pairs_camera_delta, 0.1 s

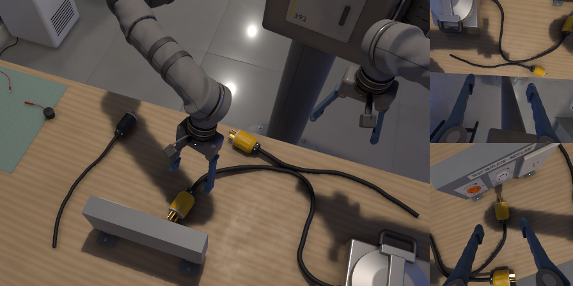R -58 81 960, -17 68 72, -84 -48 25, 88. L 292 -40 870, -3 49 87, -91 -37 18, 124. Camera 1014, 2 -49 -87

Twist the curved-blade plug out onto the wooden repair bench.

R: position x=+2 y=-9 z=-8 rotation rx=+0.4 ry=+0.1 rz=+0.0 | L: position x=+0 y=+0 z=+0
